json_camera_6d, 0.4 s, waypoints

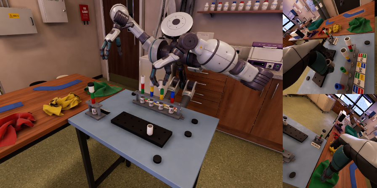R -190 -264 1027, -1 90 44, -59 35 -73, 119, tips 21 -14 152, 30 130 154, 6 130 155. L 104 -63 843, -2 89 46, 99 -6 15, 18, tips 21 -37 153, 34 -75 155, 9 -76 154. Camera 1374, 1 -90 -45
{"right": {"position": [-0.190, -0.264, 1.027], "rotation": [0.809, 0.269, -0.523, -0.588, 0.355, -0.727], "gripper": 0.119, "thumb": [0.021, -0.014, 0.152], "index": [0.030, 0.130, 0.154], "middle": [0.006, 0.130, 0.155]}, "left": {"position": [0.104, -0.063, 0.843], "rotation": [-0.162, -0.456, 0.875, 0.987, -0.061, 0.151], "gripper": 0.018, "thumb": [0.021, -0.037, 0.153], "index": [0.034, -0.075, 0.155], "middle": [0.009, -0.076, 0.154]}}

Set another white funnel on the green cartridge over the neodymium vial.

{"right": {"position": [-0.190, -0.264, 1.027], "rotation": [0.808, 0.270, -0.523, -0.588, 0.353, -0.727], "gripper": 0.119, "thumb": [0.021, -0.014, 0.152], "index": [0.030, 0.130, 0.154], "middle": [0.006, 0.130, 0.155]}, "left": {"position": [0.124, -0.085, 0.870], "rotation": [-0.160, -0.463, 0.872, 0.987, -0.065, 0.146], "gripper": 0.003, "thumb": [0.023, -0.056, 0.147], "index": [0.032, -0.065, 0.152], "middle": [0.009, -0.067, 0.151]}}
